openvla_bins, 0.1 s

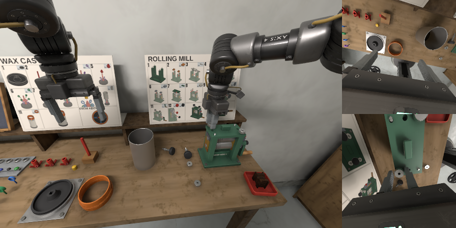R 168 39 537, 0 85 52, 18 51 -84, 31. L -268 9 382, 0 86 52, 100 -5 8, 110. Base. Camera 498, 0 -85 -52

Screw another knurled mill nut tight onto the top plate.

128 128 128 128 128 128 27 128 128 128 128 128 128 255 128 128 128
